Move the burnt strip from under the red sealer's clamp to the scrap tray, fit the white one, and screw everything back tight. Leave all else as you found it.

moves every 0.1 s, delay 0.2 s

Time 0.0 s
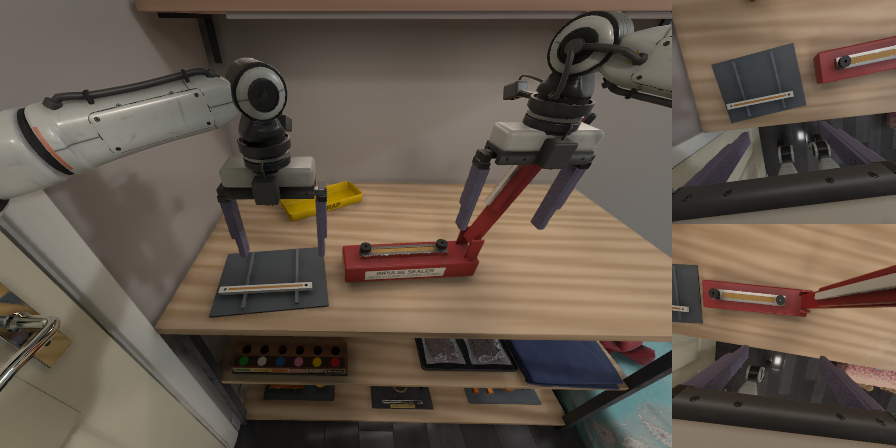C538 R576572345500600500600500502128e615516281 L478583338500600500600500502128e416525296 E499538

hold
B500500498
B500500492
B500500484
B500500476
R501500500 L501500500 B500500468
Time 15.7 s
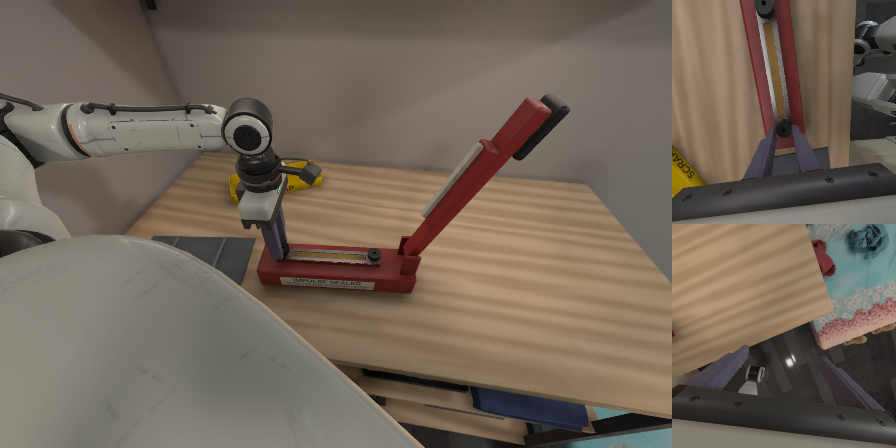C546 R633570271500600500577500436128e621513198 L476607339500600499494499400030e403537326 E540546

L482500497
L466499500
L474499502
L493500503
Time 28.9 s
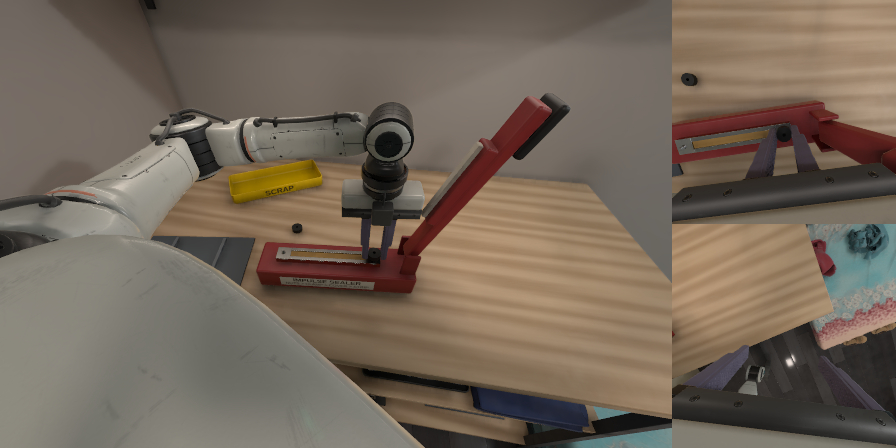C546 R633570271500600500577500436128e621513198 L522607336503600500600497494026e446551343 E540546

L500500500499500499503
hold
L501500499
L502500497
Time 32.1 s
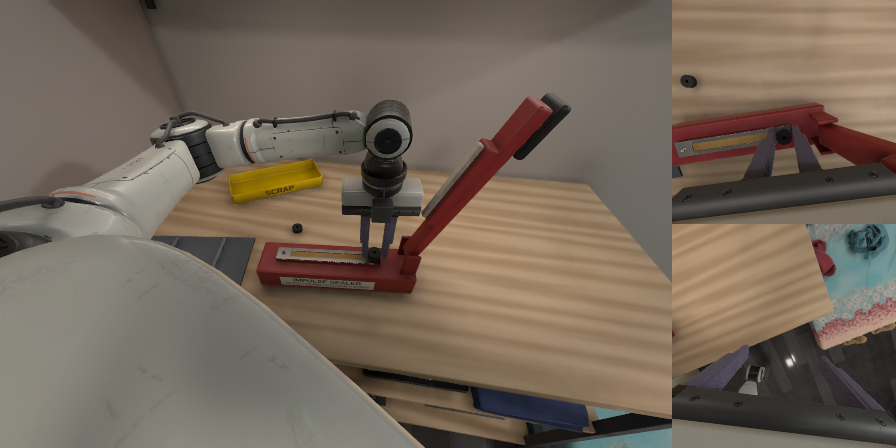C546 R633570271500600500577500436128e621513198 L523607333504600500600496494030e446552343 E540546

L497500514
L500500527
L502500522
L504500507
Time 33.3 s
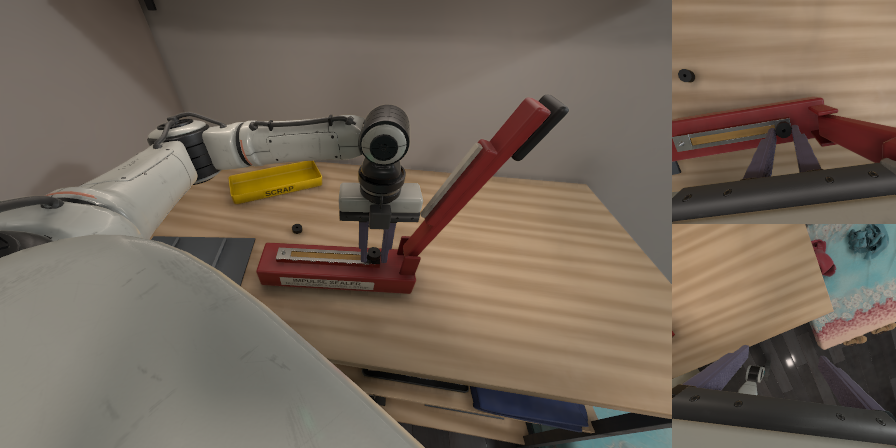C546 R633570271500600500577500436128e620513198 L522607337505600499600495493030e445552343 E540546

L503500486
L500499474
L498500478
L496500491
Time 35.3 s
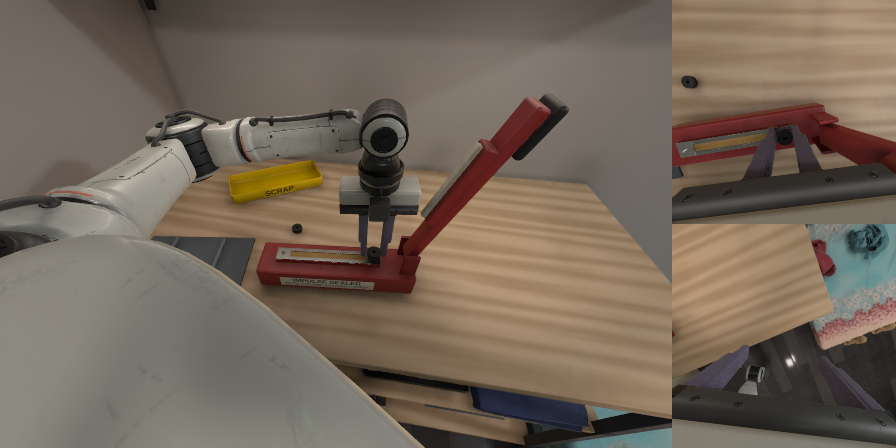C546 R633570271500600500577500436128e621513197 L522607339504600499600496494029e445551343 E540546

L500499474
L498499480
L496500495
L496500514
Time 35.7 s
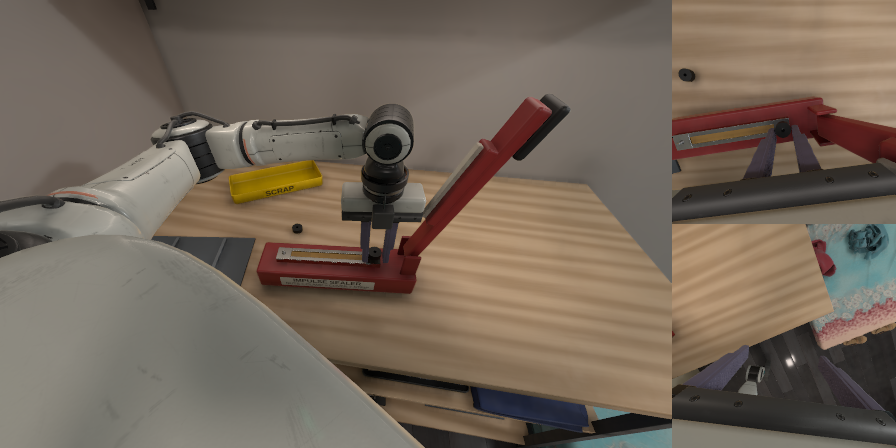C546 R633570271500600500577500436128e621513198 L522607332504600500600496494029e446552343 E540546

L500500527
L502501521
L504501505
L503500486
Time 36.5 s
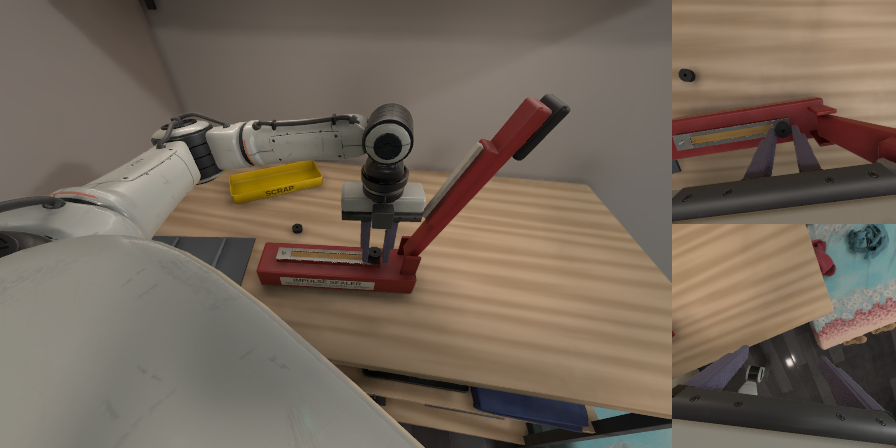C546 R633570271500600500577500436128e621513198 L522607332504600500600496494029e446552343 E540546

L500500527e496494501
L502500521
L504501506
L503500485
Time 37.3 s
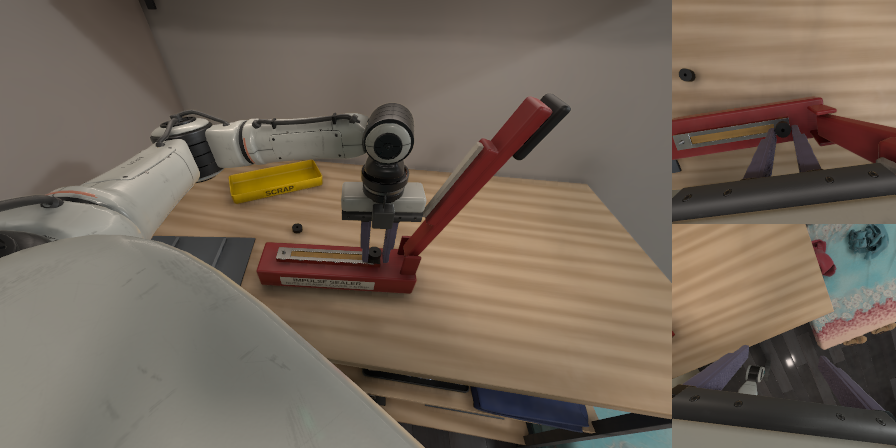C546 R633570271500600500577500436128e621513198 L522607331504600500600496494029e446551343 E540546

L499500513
L500500511
L501500505
hold
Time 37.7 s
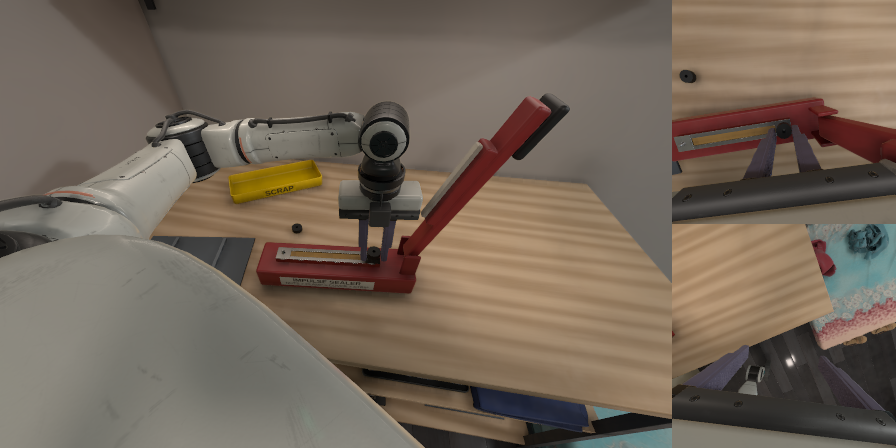C546 R633570271500600500577500436128e620513198 L522607335504600500600496494029e445551343 E540546

L501500500
L501500500500500500491
hold
hold
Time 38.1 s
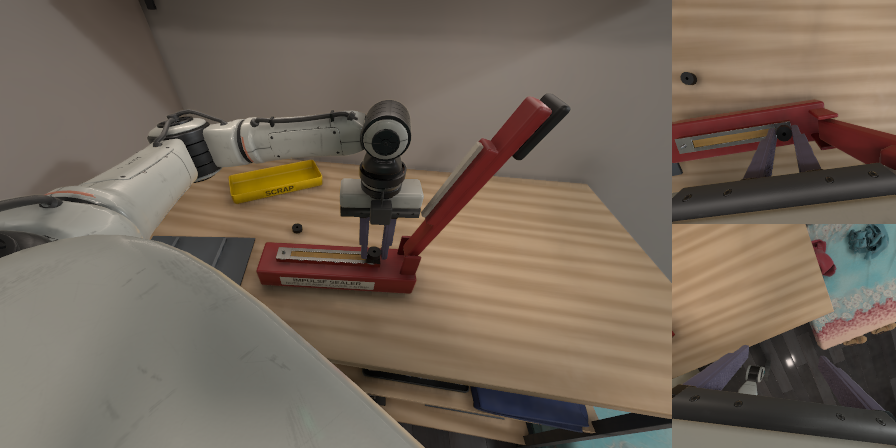C546 R633570271500600500577500436128e621513198 L522607335504600500600496494029e445551343 E540546

hold
hold
hold
L500500500500496500492
L500500500499477500500
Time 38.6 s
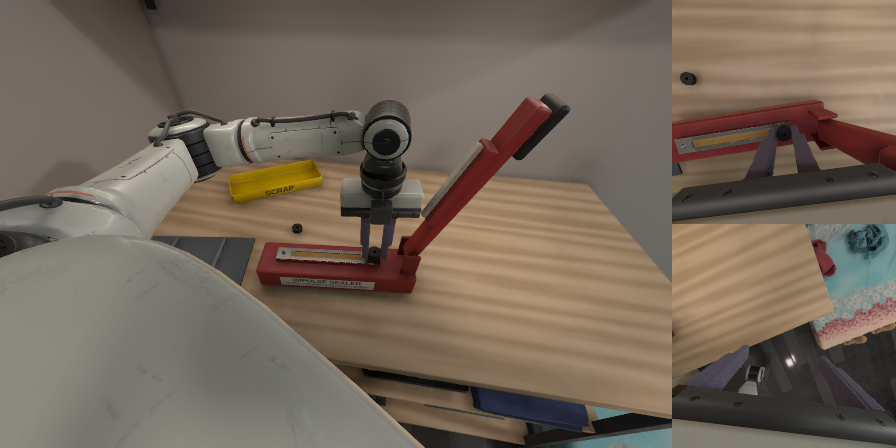C546 R633570271500600500577500436128e621513198 L522607335504600500600496494027e445551343 E540546

L500500500499460500500
L500499500499470500500
L500497500
hold
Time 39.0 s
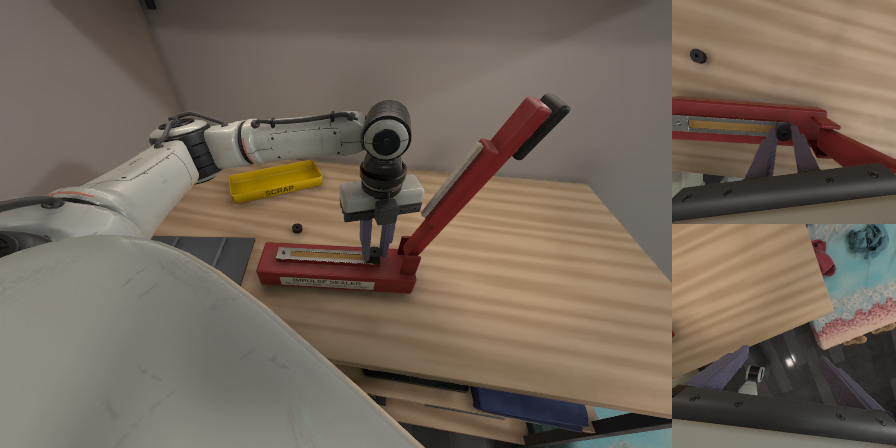C546 R633570271500600500577500436128e621513198 L522607335504600500595496531027e446552342 E540546

hold
hold
L500494506
L501489514
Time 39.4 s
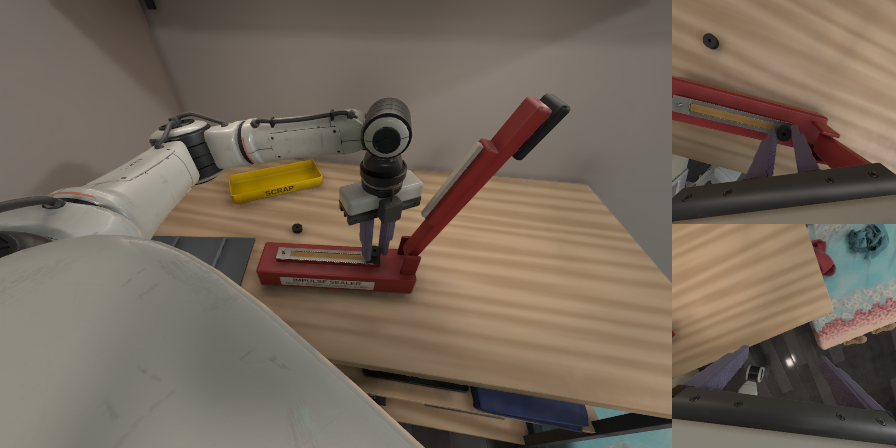C546 R633570271500600500577500436128e621513198 L522606335504600500594496534027e446552342 E540546

L502492530
L503500543
L503506550e504496501
L504510549e507497501
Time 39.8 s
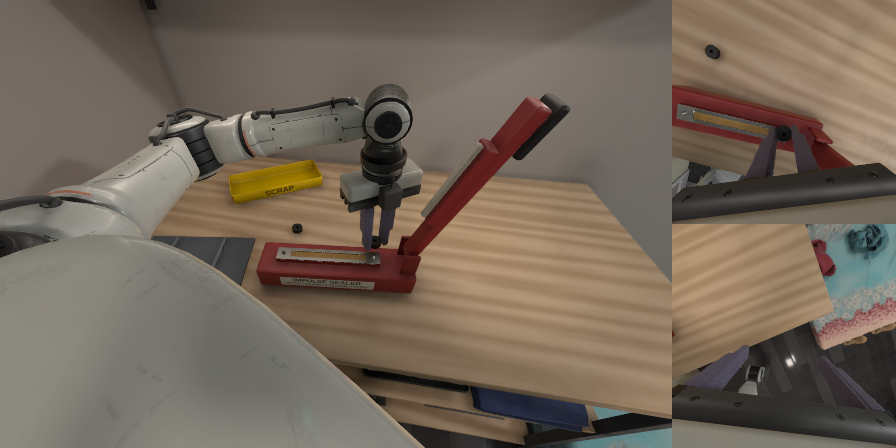C546 R633570271500600500577500436128e621513198 L523603345504600499594496534027e446550343 E540546

L503521542e508503500
L503533533e508508499
L502539520
L501539509
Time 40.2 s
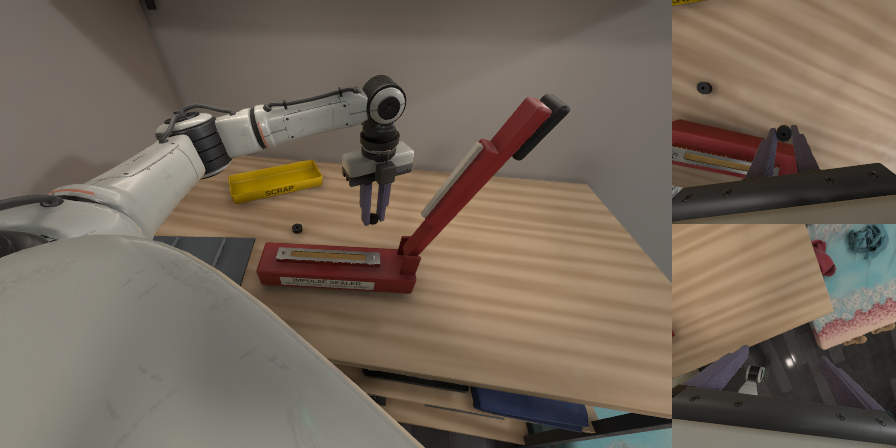C546 R633570271500600500577500436128e621513198 L524610364504600499594497534027e450551343 E540546

L500531502501500500500
L500521500501500500512
L500510499
hold
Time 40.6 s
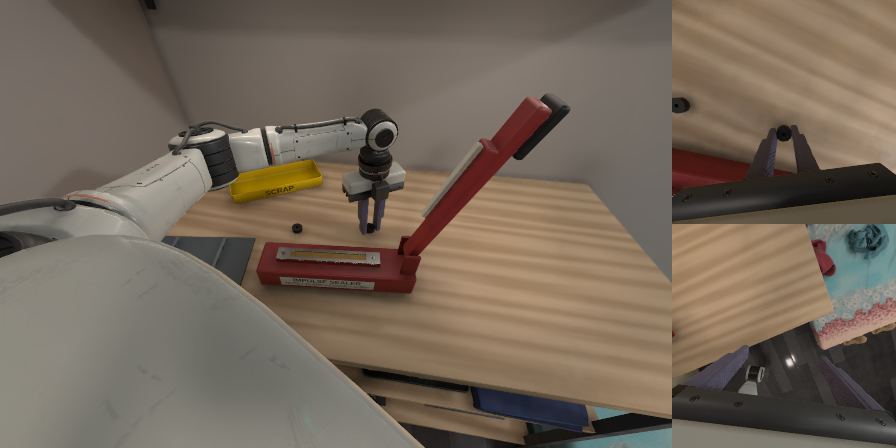C546 R633570271500600500577500436128e621513198 L524625368504600500594496534027e451556342 E540546

hold
hold
hold
L501486500
L500471500
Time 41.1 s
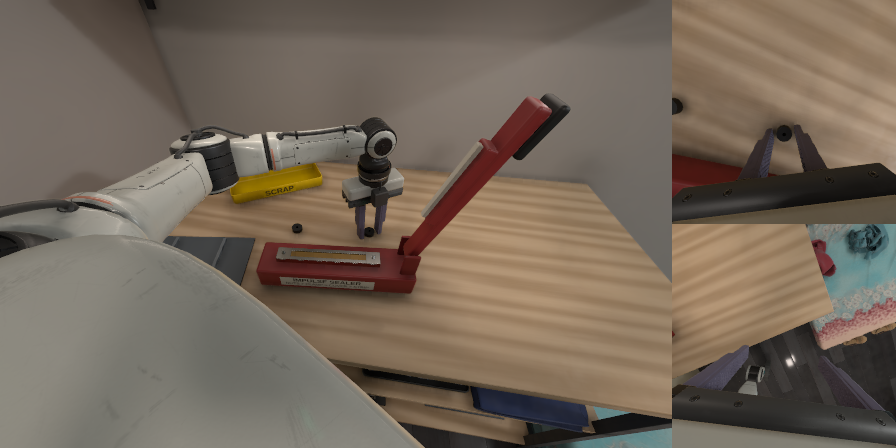C546 R633570271500600500577500436128e621513198 L524626368504600500594496534039e451556342 E540546

L498459497500504500500
L495456494500511500500
L488462487500526501500
L482472479501539501500e481486501
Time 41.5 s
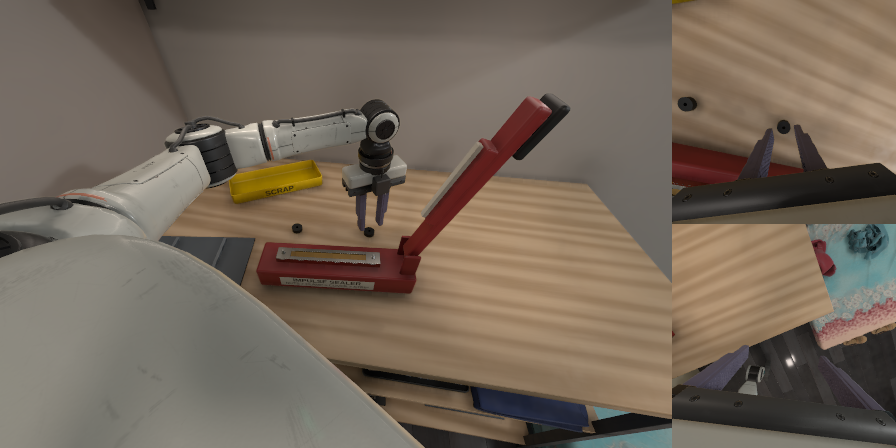C546 R633570271500600500577500436128e621513198 L524613367504600500595496529039e449551343 E540546

L479484476501544501500e476490499
L479493475501546501507e479493498
L479498475501546502500
L479499475501546502500
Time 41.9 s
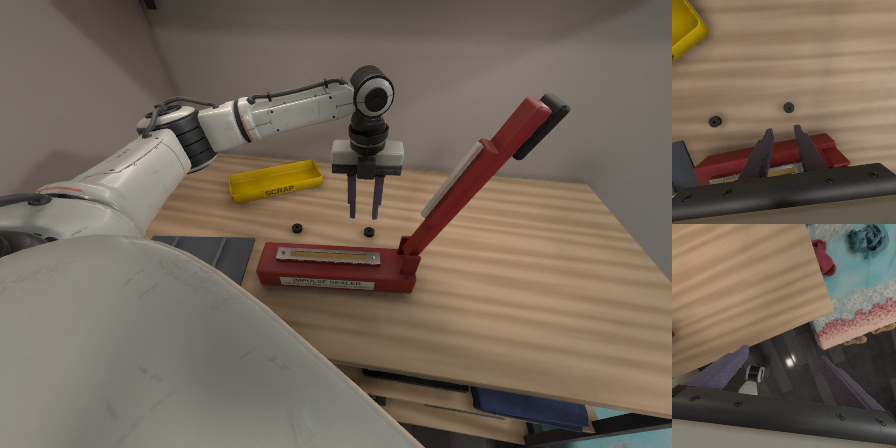C546 R633570271500600500577500436128e621513198 L516602358503600500596497473039e440546343 E540546

L478500475500546501500
L479500475500546501500
L479502475500547502500
L480505476500545502500
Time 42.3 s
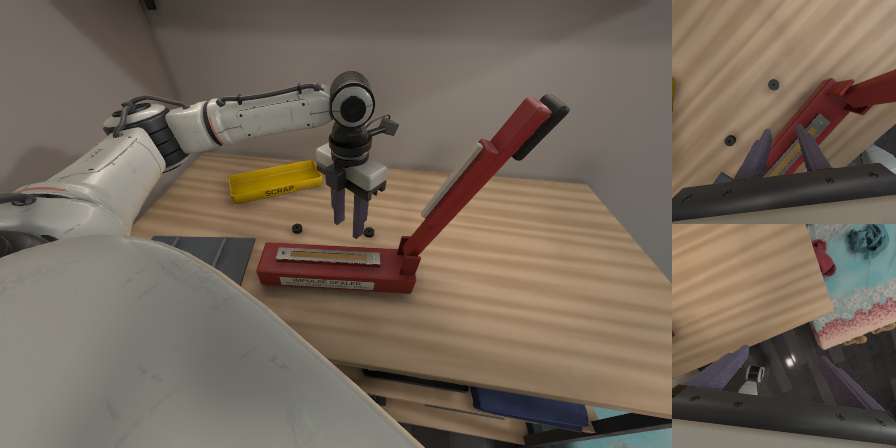C546 R633570271500600500577500436128e621513198 L507602347502600501556499417046e430546340 E540546

L484514482499535501500
L489522488499524501500
L494521494500512501500
L498515498500504500481
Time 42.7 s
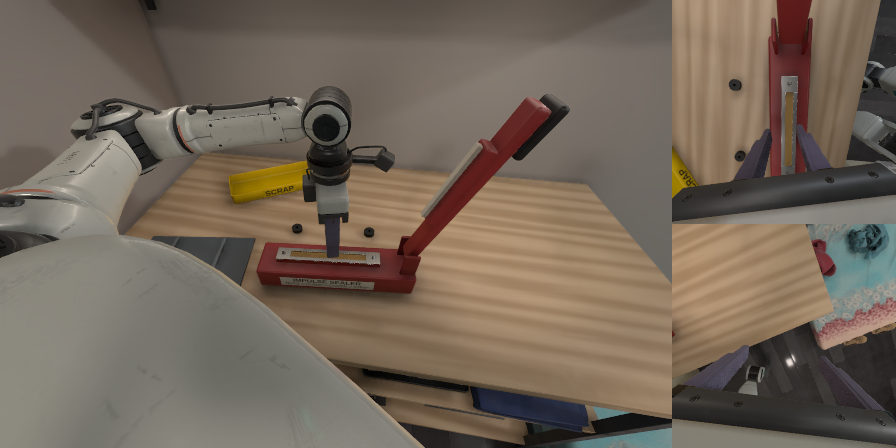C546 R633570271500600500577500436128e621513198 L499606338500600500500500400046e424547338 E540546

L500508499
hold
hold
hold
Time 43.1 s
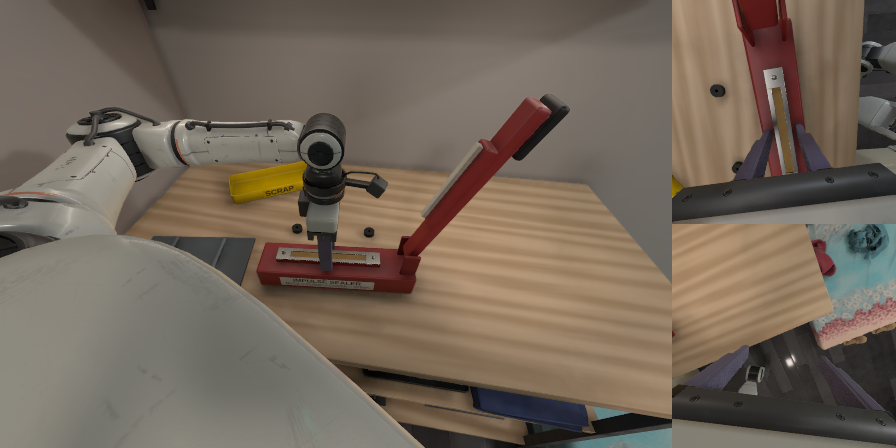C546 R633570271500600500577500436128e621513198 L498612337500600500493500400046e423548337 E540546

hold
hold
L500500500500500500495
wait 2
L500493501
L501486501
L501482500
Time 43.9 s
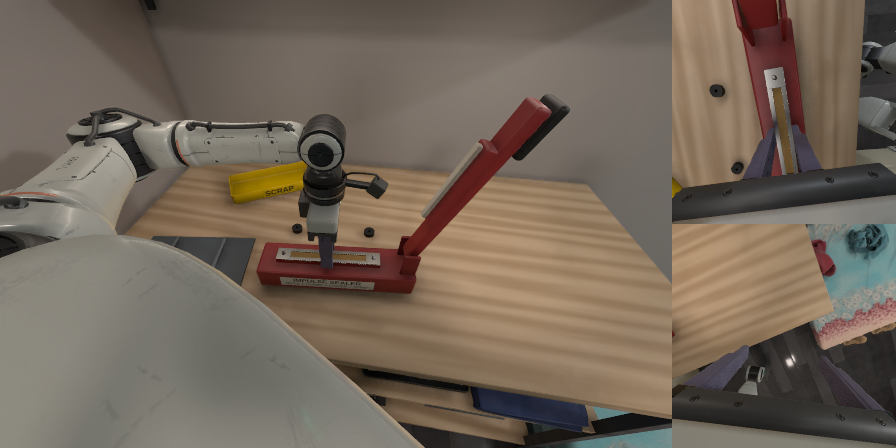C546 R633570271500600500577500436128e621513198 L498612337500600500493500400030e423548337 E540546

L500484499
L500490500
hold
hold
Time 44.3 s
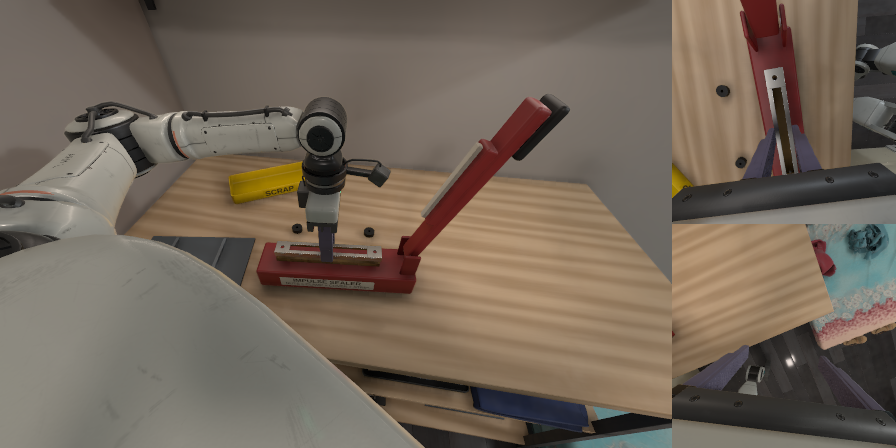C546 R633570271500600500577500436128e621513198 L498605337500600500493500400030e423546338 E540546

hold
L499500486e499497500
L498500470500499500500
L497500458
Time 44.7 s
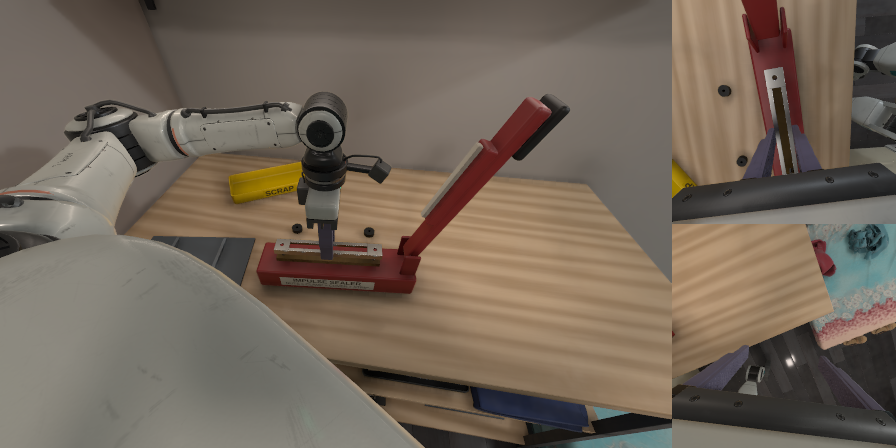C546 R633570271500600500577500436128e621513197 L498605334500600500493500400030e423546338 E540546

L496504454
L497519462
L498534474
L499541487
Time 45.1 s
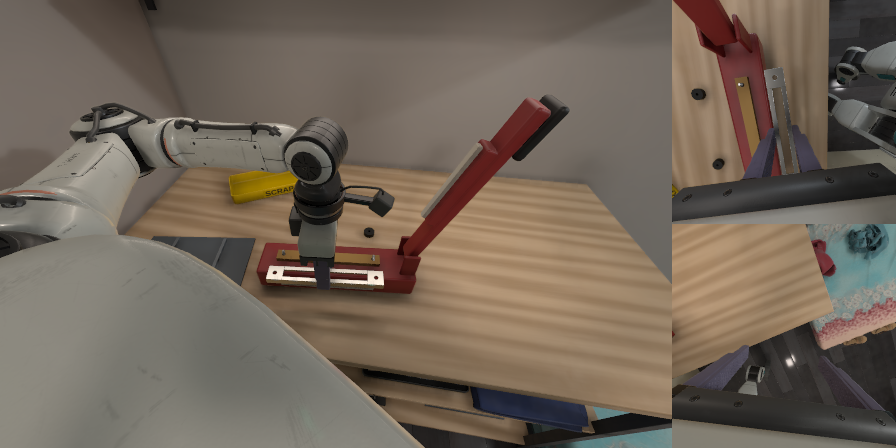C546 R633570271500600500577500436128e621514198 L497609317500600501494501400030e425548338 E540546

L499540496
L499530500
L500520501500500500511
L500509500
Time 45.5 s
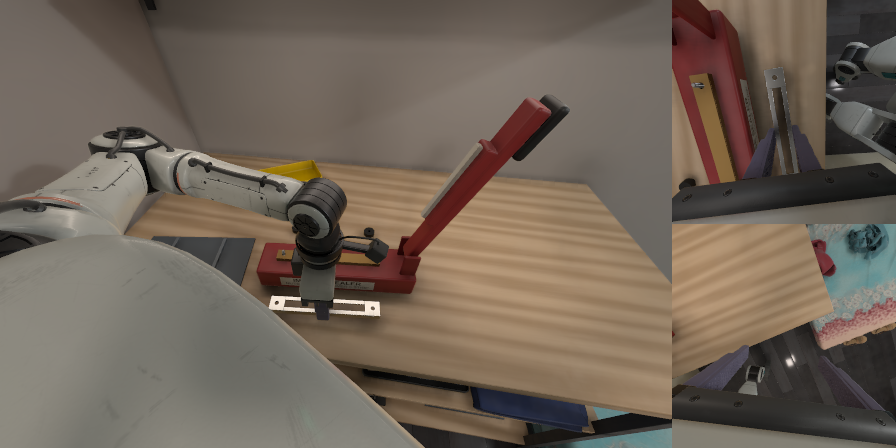C546 R633570271500600500577500436128e621513197 L497625314500600500494500400030e425555337 E540546

L500502500
L500500500
hold
hold
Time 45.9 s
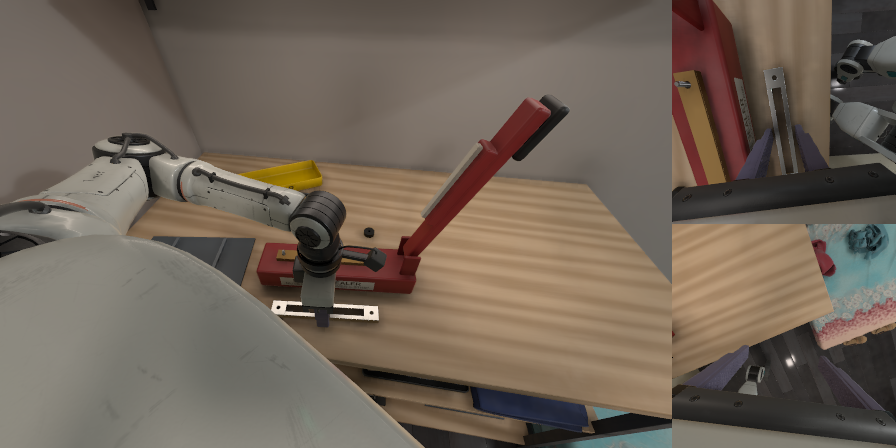C546 R633570271500600500577500436128e621513198 L497627314500600500494500400041e425556336 E540546

L500487500
L500473500
L500461501e501482505
L500456503
L501461516
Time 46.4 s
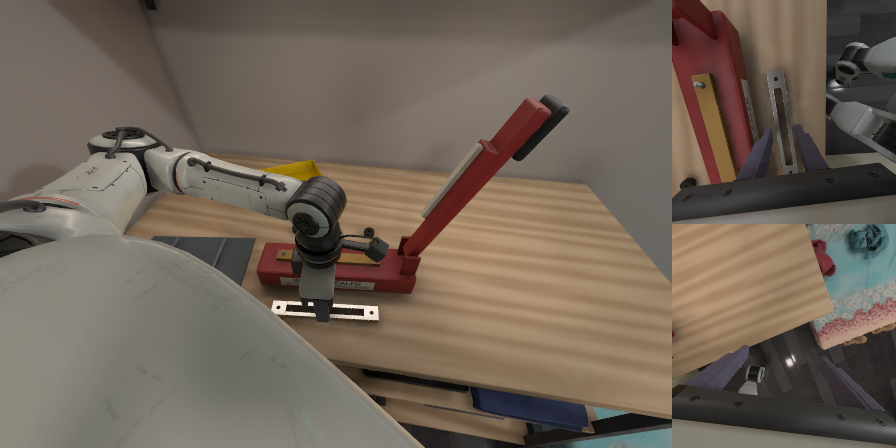C546 R633570271500600500577500436128e621513198 L497617314500600500494500400041e425551338 E540546

L502471529500501500497
L503485541
L504498545
L503510537
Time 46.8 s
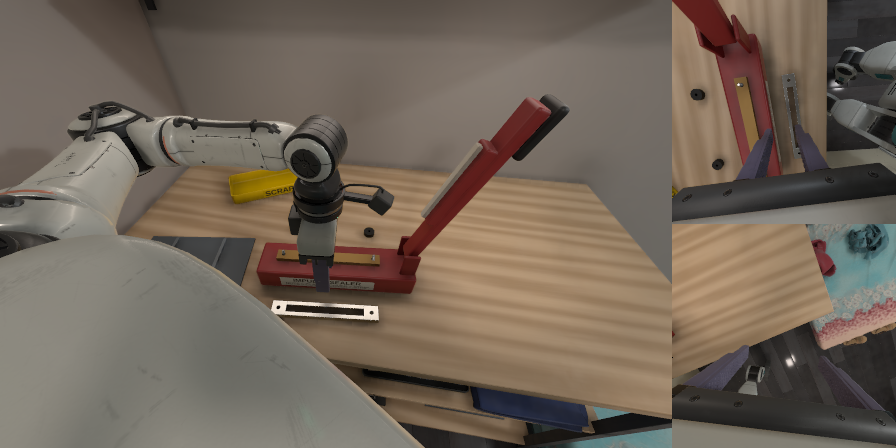C546 R633570271500600500577500436128e621513198 L497604325500600500493500400038e424545338 E540546

L502518524
L501519512501499500500
L500514504
L500507500
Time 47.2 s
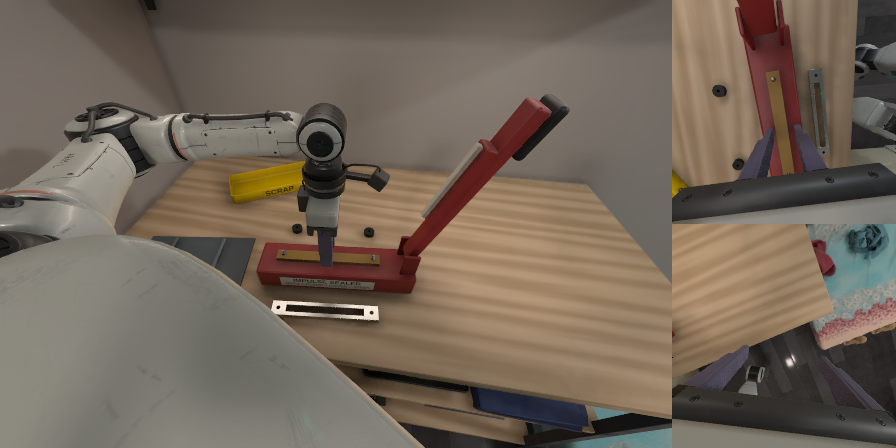C546 R633570271500600500577500436128e621513198 L498610337500600499494499400038e423547338 E540546

hold
hold
L500501500500500500481
hold
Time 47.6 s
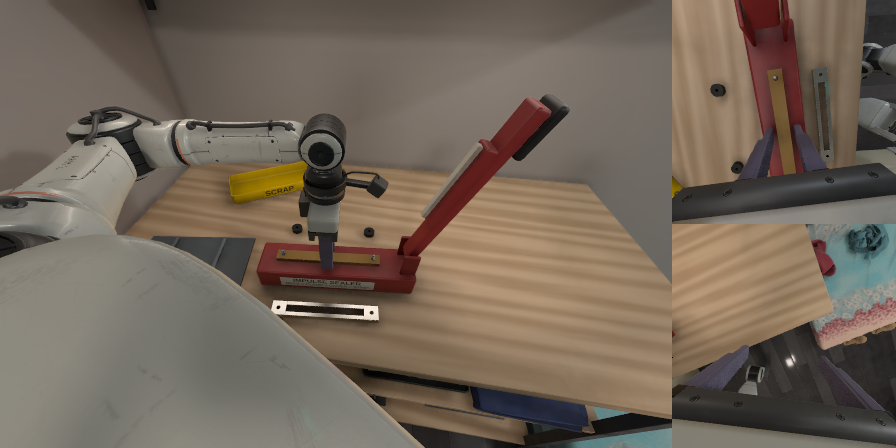C546 R633570271500600500577500436128e621513198 L498612337500600500494500400038e423548337 E540546

L500500500
hold
hold
hold
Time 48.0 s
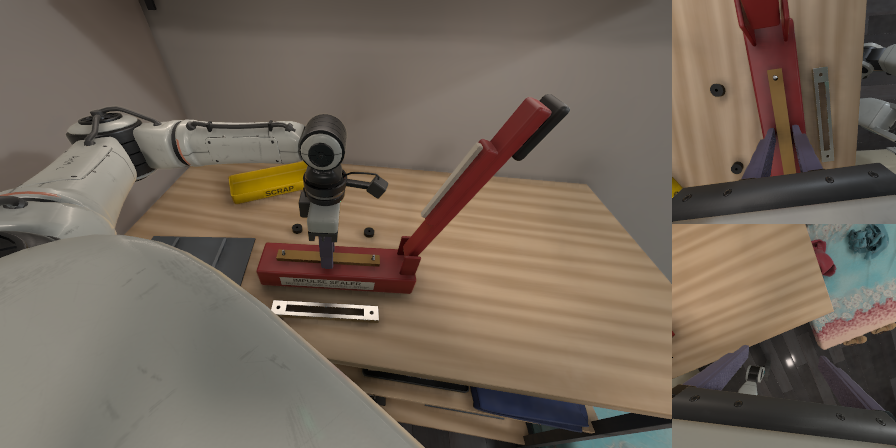C546 R633570271500600500577500436128e621513198 L498612337500600500494500400023e423548337 E540546

hold
L500500500500500500495
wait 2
L500493500
L500486500
L500483500
L500484500
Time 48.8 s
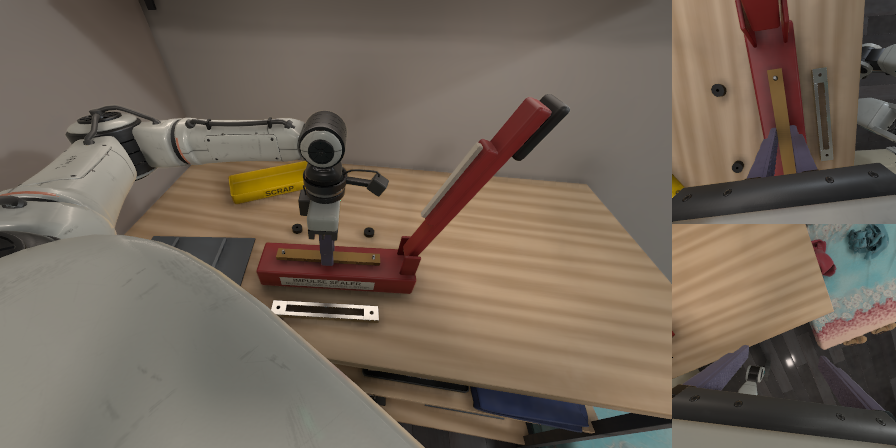C546 R633570271500600500577500436128e621513198 L498609337500600500494500400023e423547338 E540546

L500490500
hold
hold
hold
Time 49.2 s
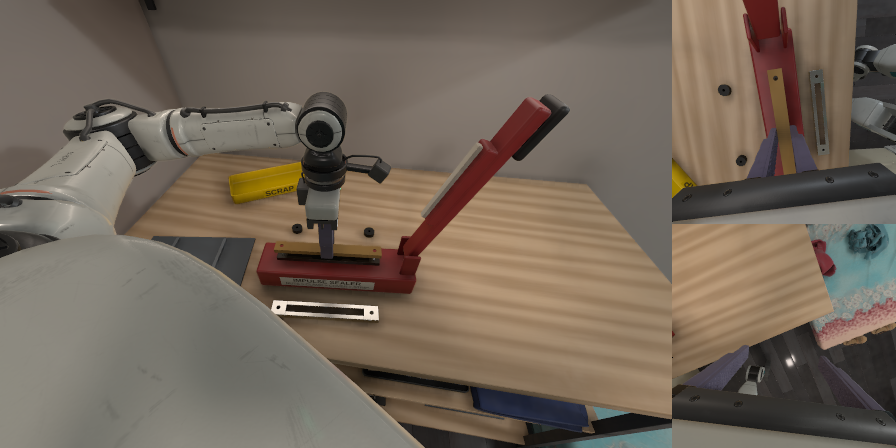C546 R633570271500600500577500436128e621513198 L498605337500600500494500400023e423546338 E540546

L501501514
L502501530
L503501542
L504504546
L503519538
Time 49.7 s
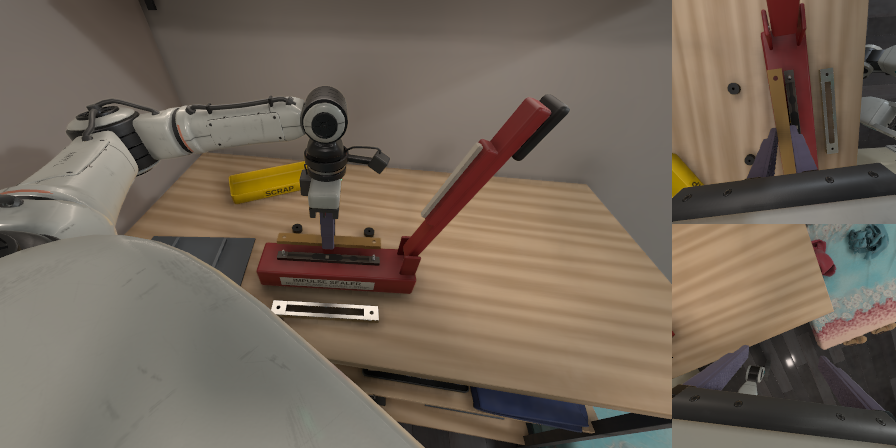C546 R633570271500600500577500436128e621513198 L499605348500600499494499400023e425546338 E540546

L502534526e505507501
L500542513
L500540504
L500532499
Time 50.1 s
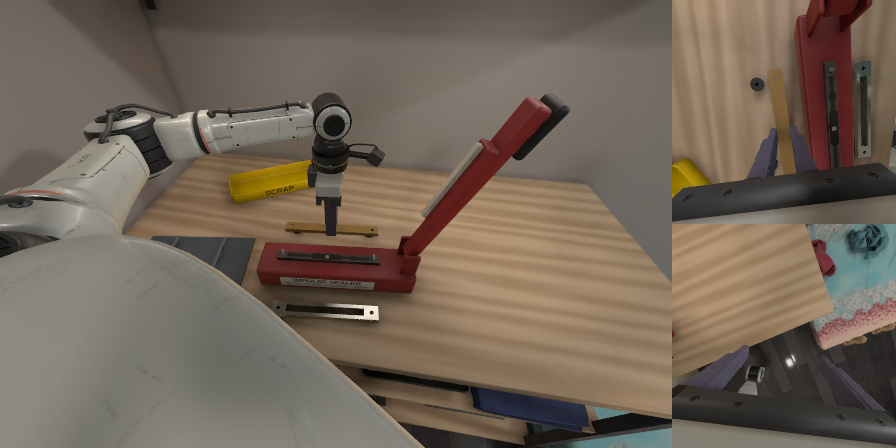C546 R633570271500600500577500436128e621513197 L500617360500600499494499400023e428549339 E540546

L500521499500500500511
L500510500
hold
hold
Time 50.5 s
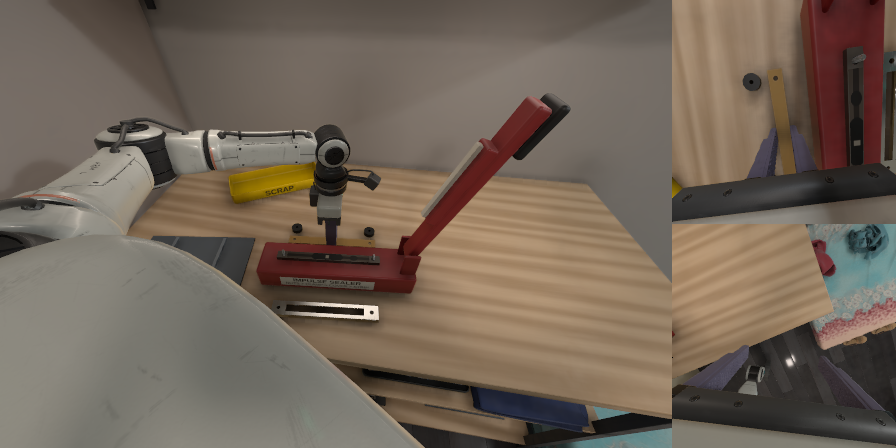C546 R633570271500600500577500436128e621513198 L500627360500600499494499400023e428552339 E540546

hold
hold
L500487500
L500473500
L500461500
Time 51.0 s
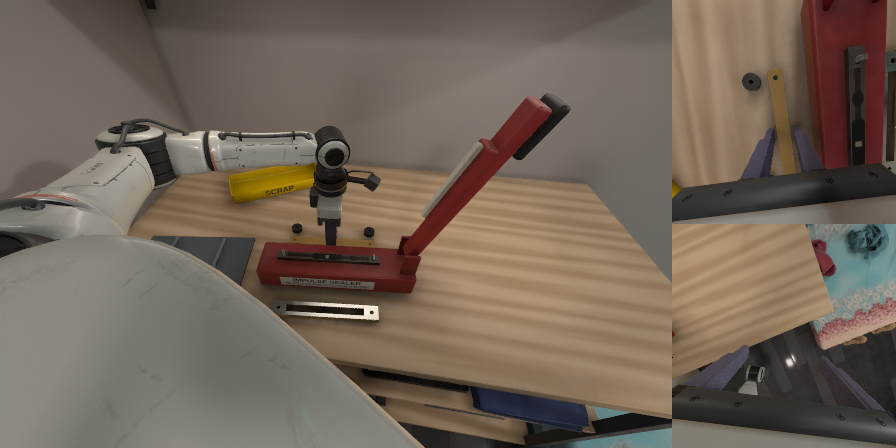C546 R633570271500600500577500436128e621513198 L500625360500600499494499400034e428551338 E540546

L500456497
L499460484
L498471469500501500497
L497486459500500500497e492492498
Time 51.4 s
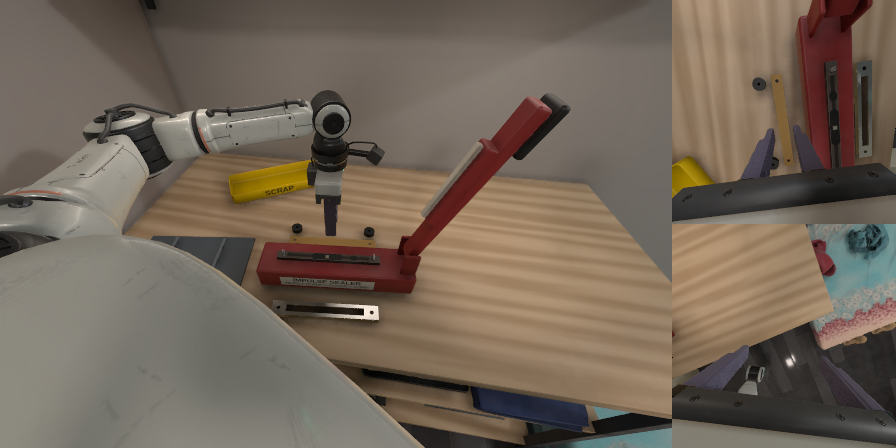C546 R633570271500600500577500436128e621513198 L500608357500600500494500400034e427546339 E540546

L497498456
L497510464
L498518475
L500519488
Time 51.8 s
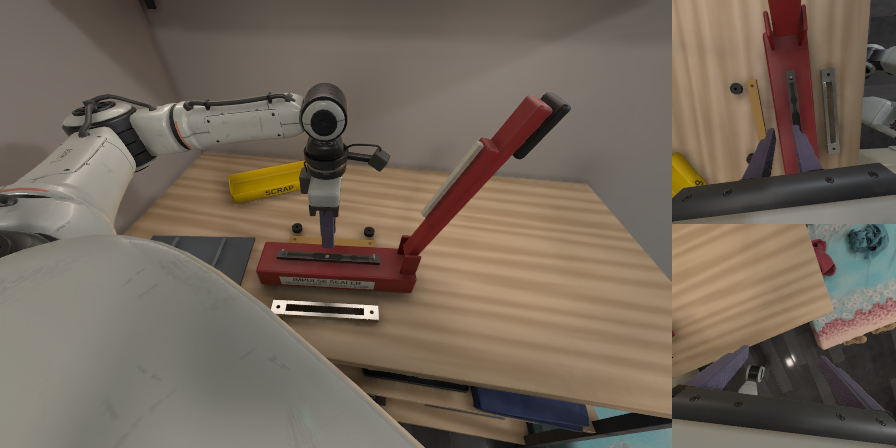C546 R633569271500600500577500436128e620513198 L498605340500600501494501400031e423545338 E540546

L500515496
hold
L500502500500501500500
L500500501
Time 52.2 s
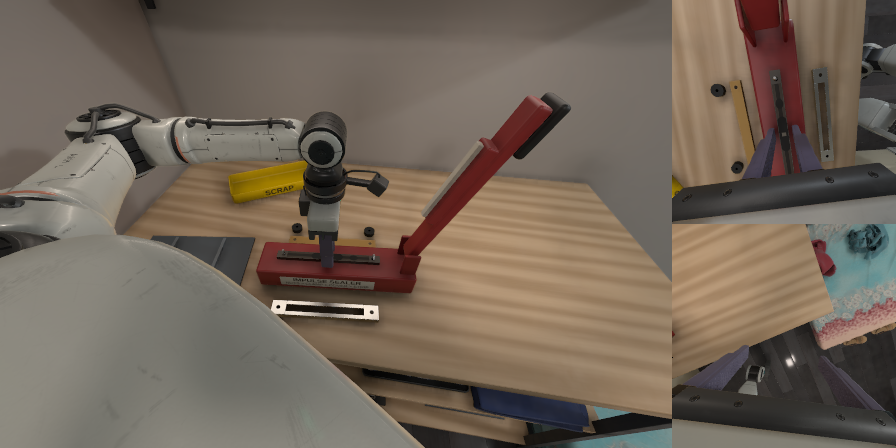C546 R633569271500600500577500436128e620513198 L498612337500600500494500400031e423547337 E540546

L500500500500500500482
L500500500
hold
hold
hold
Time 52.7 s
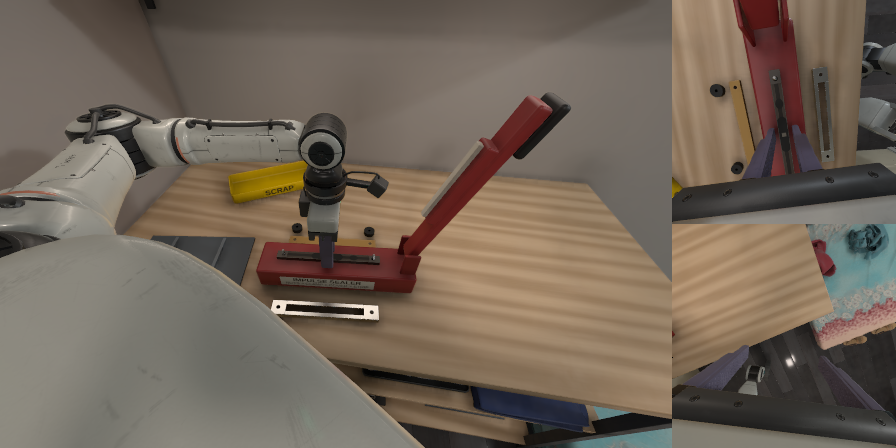C546 R633569271500600500577500436128e621513198 L498612337500600500494500400031e423547338 E540546

hold
hold
L500500500500500500494
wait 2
L500493500
L500486500
L500482500
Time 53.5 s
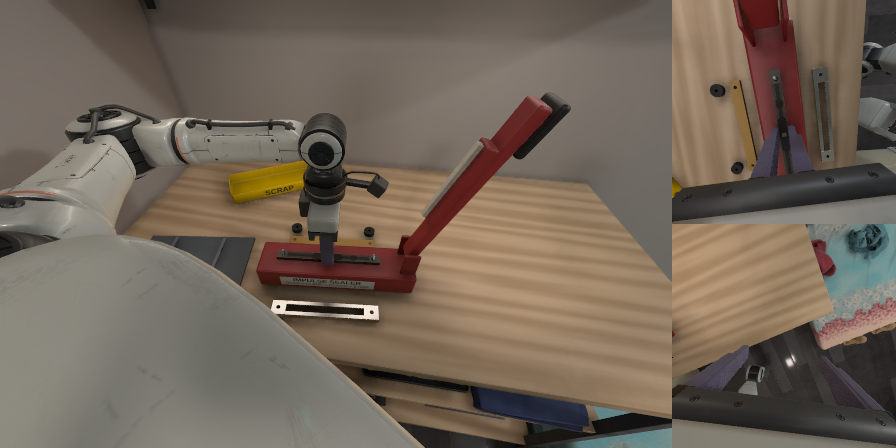C546 R633569271500600500577500436128e621513198 L498611337500600500494500400018e423547338 E540546

L500484500
L500490501
hold
L500499500
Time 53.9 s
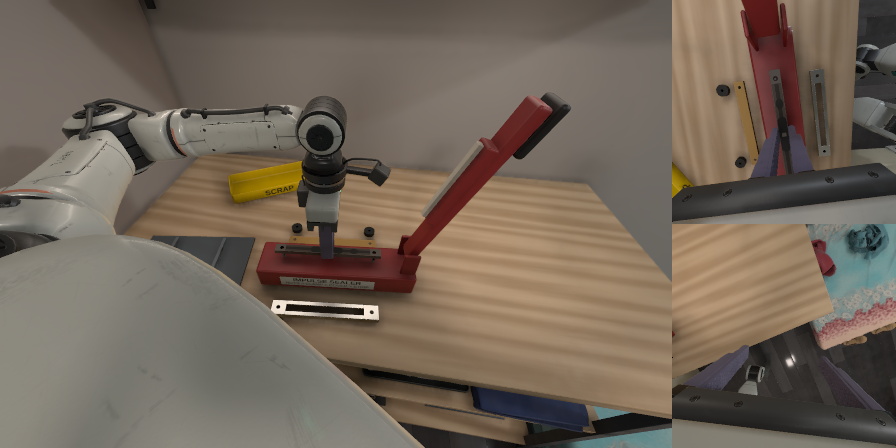C546 R633569271500600500577500436128e621513198 L498605337500600500494500400018e423545338 E540546

hold
L500499502
L496499514500498500500
L492499529501495500500
L488499541502493500500
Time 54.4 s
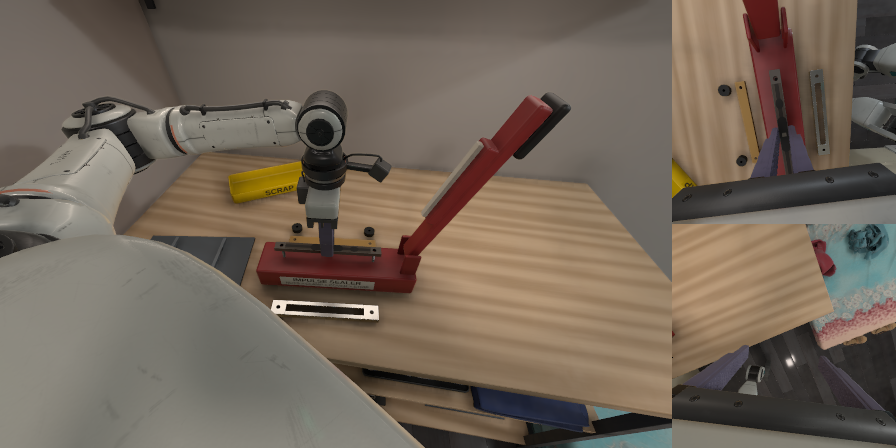C546 R633569271500600500577500436128e620513198 L498604338500600500494500400018e423545338 E540546

L486499548502493501500
L486498551502492501500
L486498552502492501500
L486498552503492500500
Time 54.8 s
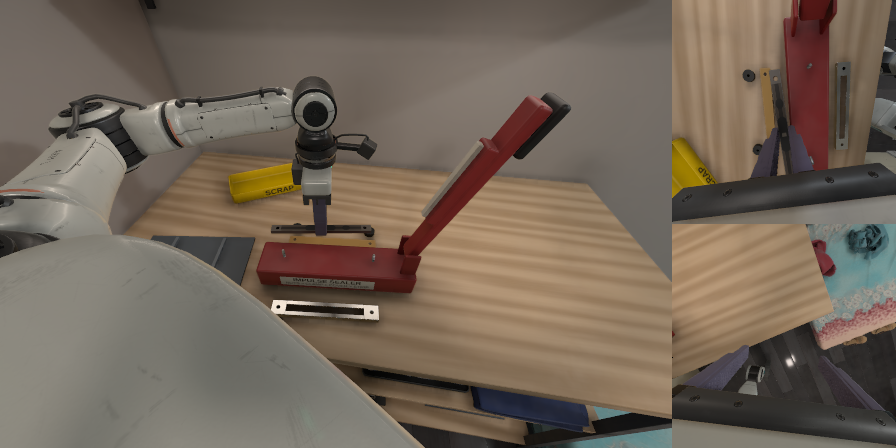C546 R633569271500600500577500436128e621513198 L493604356499600501504501400018e421544337 E540546

L486498552503492500500e506496503
L486499552503492500500
L487502552503492500500
L487506551503492500500
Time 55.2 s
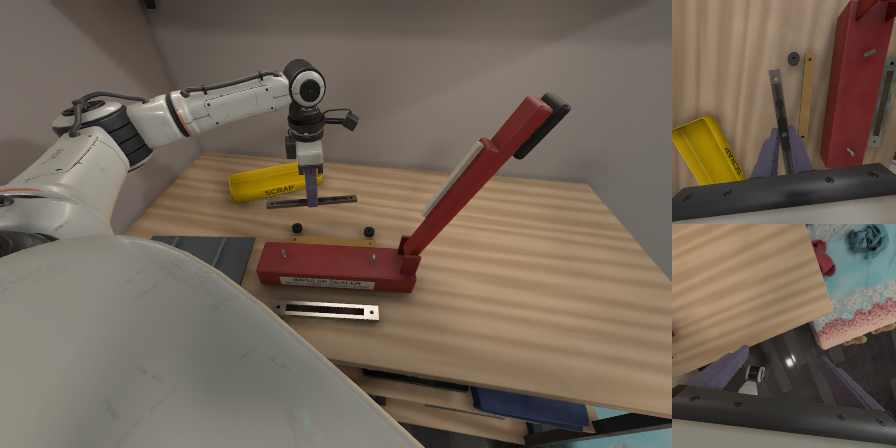C546 R633570271500600500577500436128e621513198 L486604379499600503517504401018e424543338 E540546

L487508551503492501500
L487509549503492501500
L489510545503493500500
L491508536503495500500
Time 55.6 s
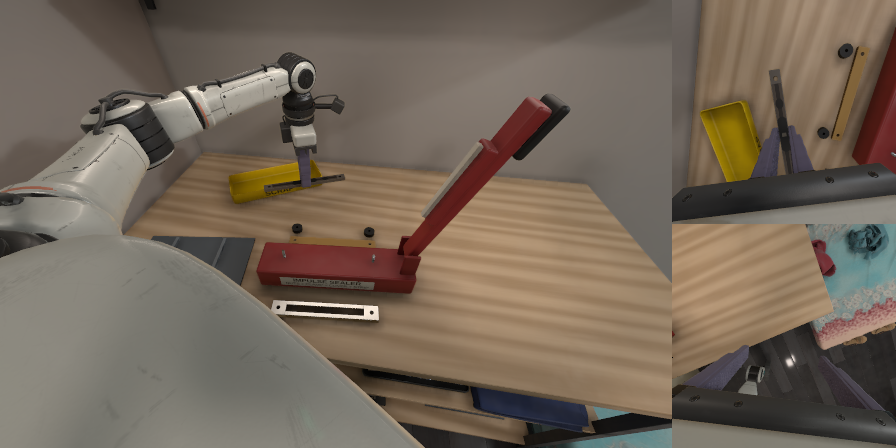C546 R633570271500600500577500436128e621513197 L480607401498600505529506404018e433544341 E540546

L495505525502497500500
L498502513502498500500
hold
L500499501
